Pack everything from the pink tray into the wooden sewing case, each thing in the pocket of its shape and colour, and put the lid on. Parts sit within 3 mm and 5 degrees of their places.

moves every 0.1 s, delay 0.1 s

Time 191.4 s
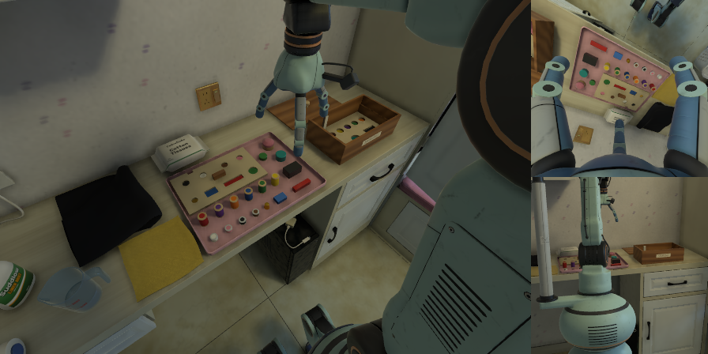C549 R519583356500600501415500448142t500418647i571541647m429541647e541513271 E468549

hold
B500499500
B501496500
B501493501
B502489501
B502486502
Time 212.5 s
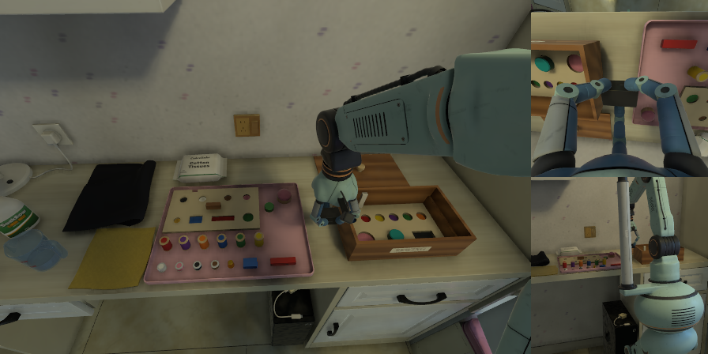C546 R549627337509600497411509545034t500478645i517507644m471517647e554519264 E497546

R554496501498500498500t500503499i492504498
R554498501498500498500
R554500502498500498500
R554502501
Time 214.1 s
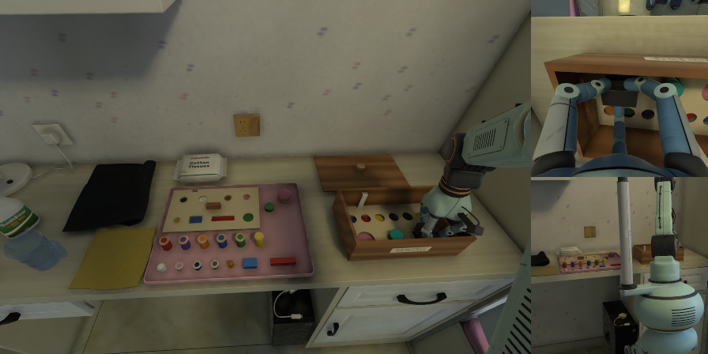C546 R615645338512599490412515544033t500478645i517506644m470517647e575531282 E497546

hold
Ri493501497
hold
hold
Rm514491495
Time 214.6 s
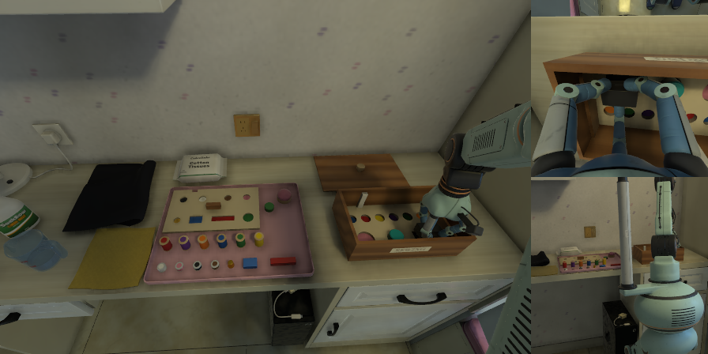C546 R615645338512599490412515544033t500478645i517506644m470517647e575531282 E497546

hold
Ri493501498
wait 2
R500502499500501500500
R500503498500502500500
R500504498
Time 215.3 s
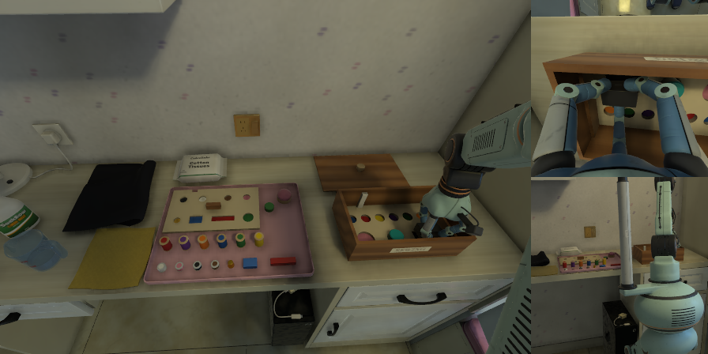C546 R615646337512599490412515545034t500478645i517506644m470516647e575531282 E497546

R500505499
R500505500
R500504500
R500504500
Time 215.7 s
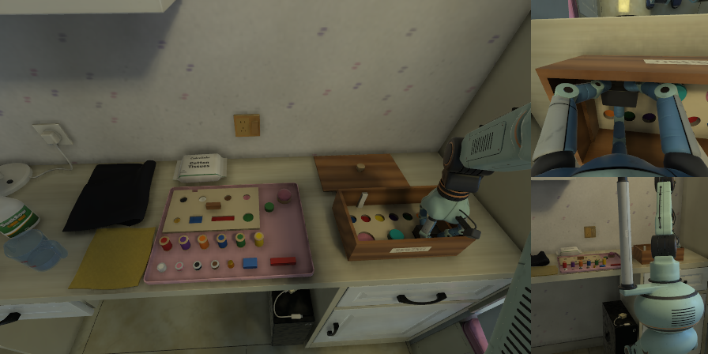C546 R615648337512599490413515546034t500478645i517506644m470516647e575532283 E497546

R500504500
R500503500
hold
hold
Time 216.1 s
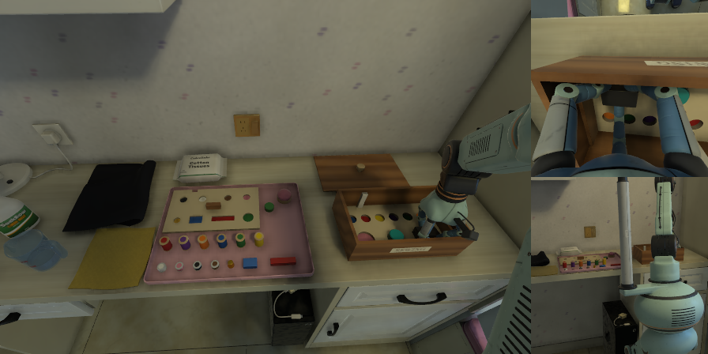C546 R615649337512599490413515546034t500478645i517506644m470516647e575532284 E497546

Rt500503499i495501499m511493497
Rt500501500i498500500m504497499
Rt500499500i501501500m499501500
Rt500497500i503502500m497502500
Rt500495500i504503500m496502500
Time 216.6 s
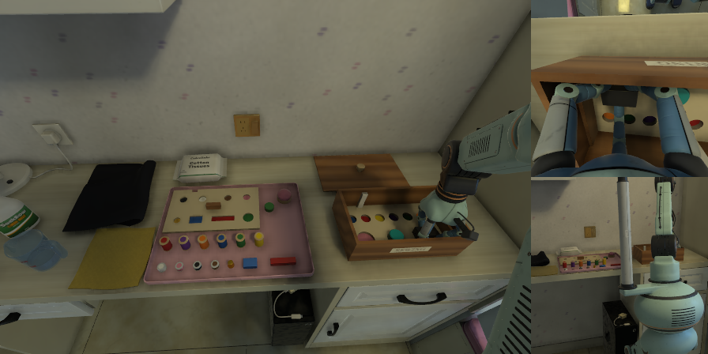C546 R615649337512599490413515546036t500477645i518506644m469517647e575532284 E497546

Rt500484501i516512501m490506499
Ri515511502m493504499
Rt500489501i512510502m498501499
Rm503499500
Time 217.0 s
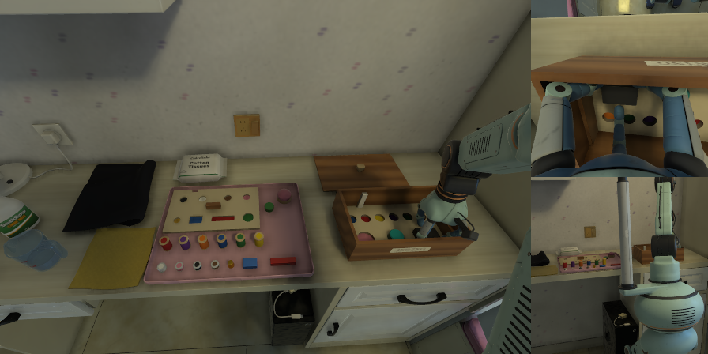C546 R615649337512599490413515546062t500463646i531516645m461522646e575532284 E497546

Rm504498500
hold
R500500501
R500498501
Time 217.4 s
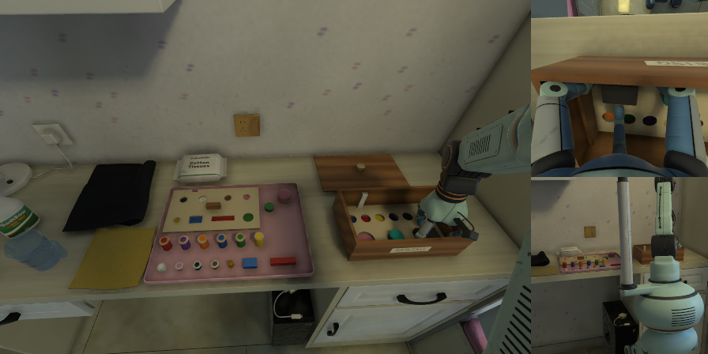C546 R615649337512599490413515546064t500461646i534519646m465520646e575532284 E497546

R500487501
R498474501500501500500t500504500i496498500m504498500
R489465503501504500500
R479462508502506501500m504498500
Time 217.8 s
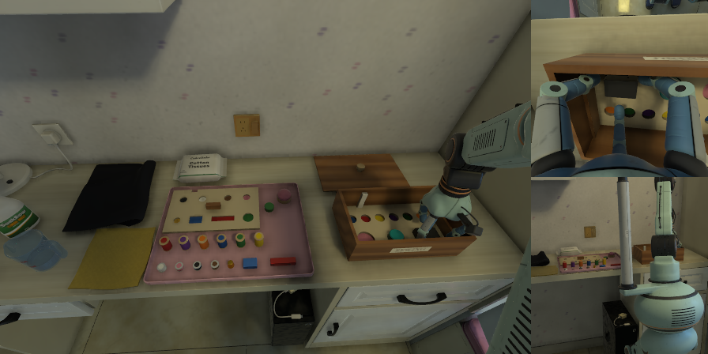C546 R614642338512599490413515547060t500462646i533519646m466519646e573529279 E497546

R466469514502507501500t500503500i496498499m504498499
R456479518502508501500t500499500i500500501m501500500
R451487520502509502500t500503500i495497499m505497499
R450493520502510502500t500500501i501501501m500500501
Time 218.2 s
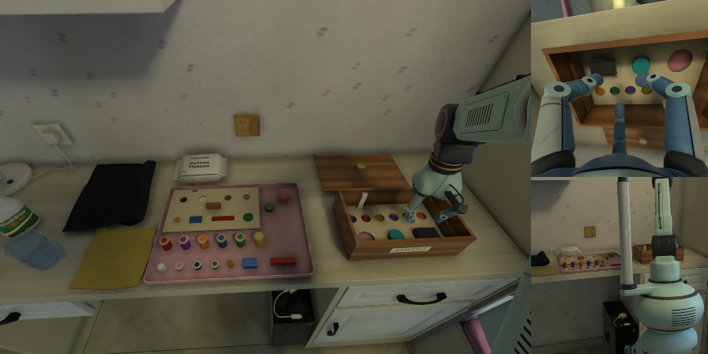C546 R598629344510599493419513557054t500465646i530517646m470518646e566526276 E497546

R450497520502510502500
R450499520503510502500
R449501521503511503500
R449502521503511503500
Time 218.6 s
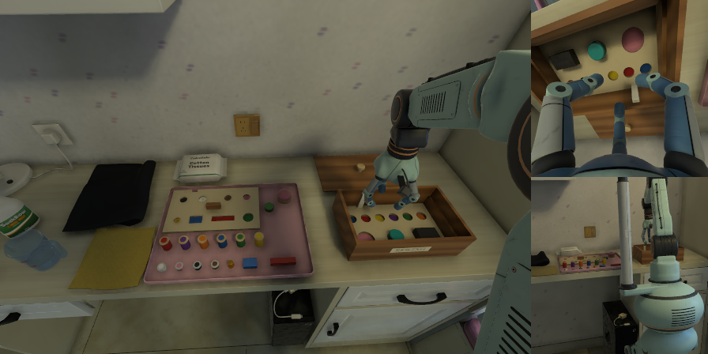C546 R576628353507600495429508570053t500465647i530518647m470517647e560527279 E497546

R449503520503511502500
R450504520503511502500
R450505520503511503500
R450507520502510503500
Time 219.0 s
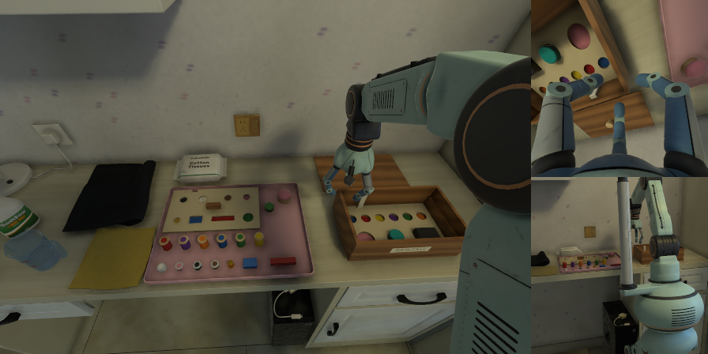C546 R553629362504600498442504581054t500465647i530518647m470517647e554531285 E497546

R450508521502510503500
R450510521502509503500
R452514519502508503500
R456519518502507502500
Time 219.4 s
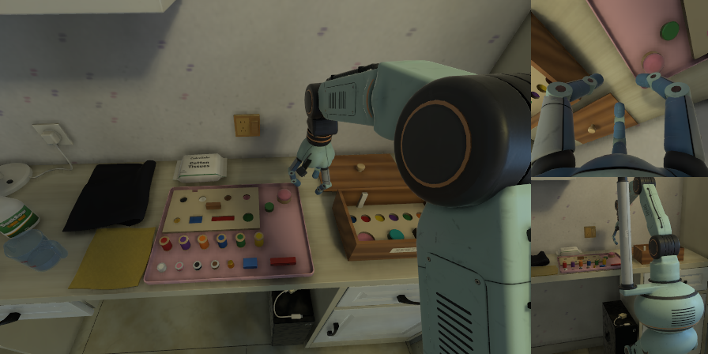C546 R531633371500600500454500589054t500465647i530518647m470517647e546539293 E497546

R470525513502506502500
R484527507502504502500
R494519503
R499508501
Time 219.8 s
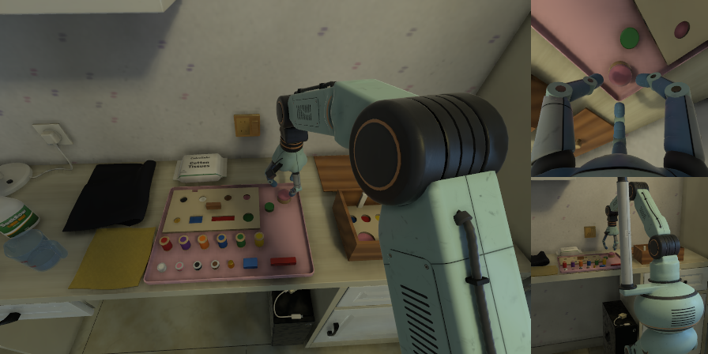C546 R519644376498600502461497592054t500465647i530518647m470517647e541545298 E497546

R501503500500500500500
hold
hold
hold
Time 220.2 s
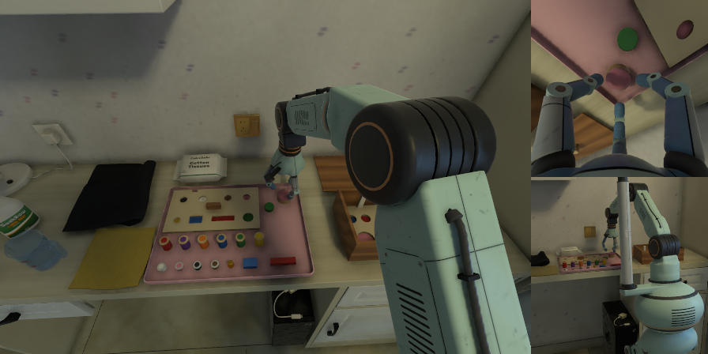C546 R519645376498600503461497592054t500465647i530518647m470517647e541545298 E497546

hold
R500506499
R500513498
R500516499
R500514500t500507500i494496500m506497500
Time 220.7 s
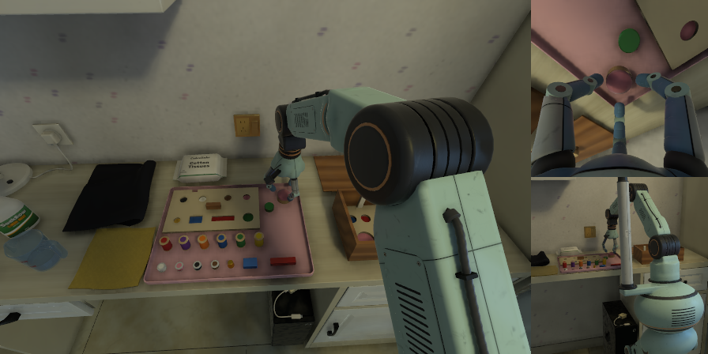C546 R519648376498600502461497592054t500465647i530518647m470517647e541546299 E497546

R500509500t500513500i489493500m511494500
R500505500t500509500i492495500m508495500
R500503500t500504498i495497498m505497498
Rt500506496i491495495m508495495
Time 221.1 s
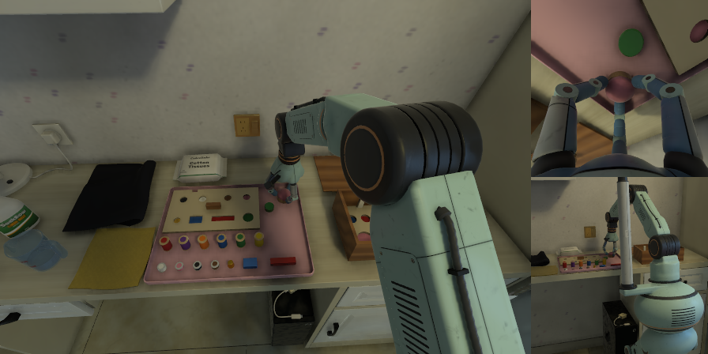C546 R519652376498600503461497592040t500473648i525514648m476514648e541547300 E497546

Rt500509496i488493494m512493494
hold
R500499499
R502489499500498500500
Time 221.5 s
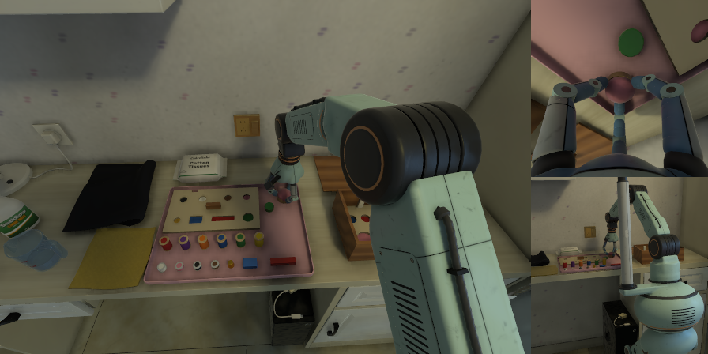C546 R519652376498600503461497592038t500474646i524514646m477514646e541547300 E497546

R505477497500496500500
R514470490499493500500
R525468483498490501500
R533471478498488501500
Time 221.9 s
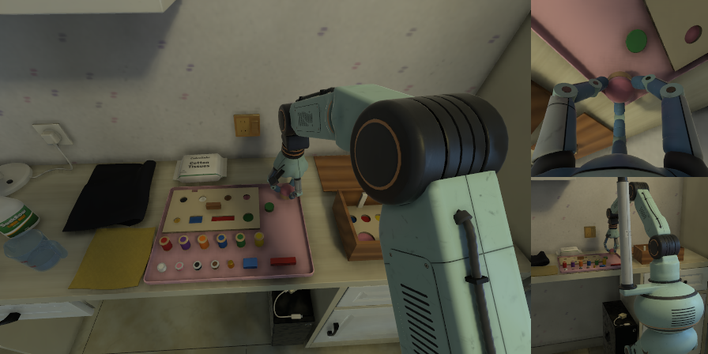C546 R524642372497600502454497589038t500474646i524514646m477513646e545540294 E497546

R538474474498486501500
R539478473498484501500
R540480473498483501500
R540482473497483501500
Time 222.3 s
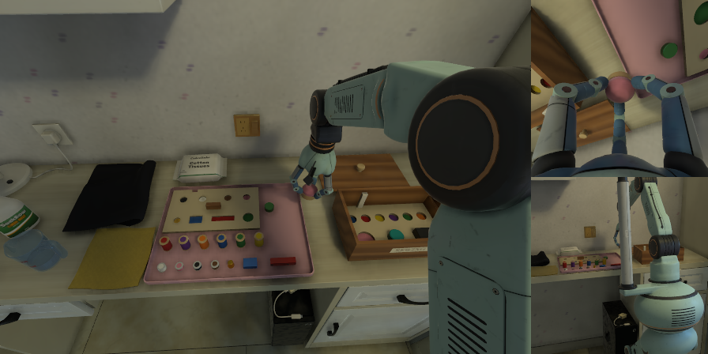C546 R540631361496600499435498576038t500473646i524514646m477513646e553529283 E497546

R541484472497483501500
R541488472498483501500
R542493472498483501500
R540502473497484501500
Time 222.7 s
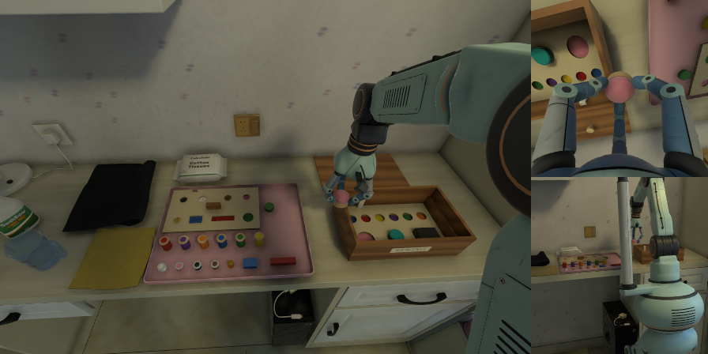C546 R558625349494600495418498557038t500473646i524514646m477513646e558523273 E497546

R537513475498485501500
R529528481498486501500
R519539487498488501500
R510542494499491501500
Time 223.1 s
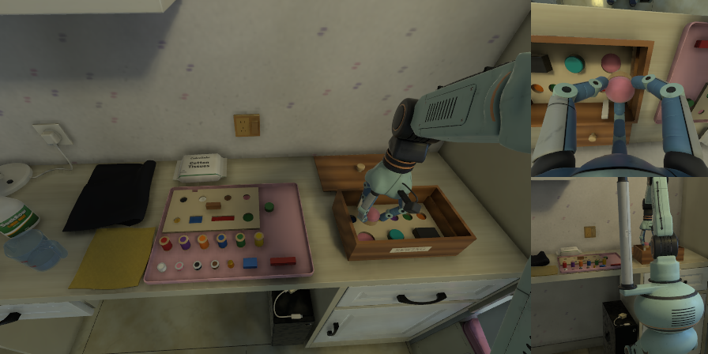C546 R573633339494599491407497538038t500473646i524514646m477513646e562524274 E497546

R504536498500493501500
R501523499500496500500
R500509499
R500502500
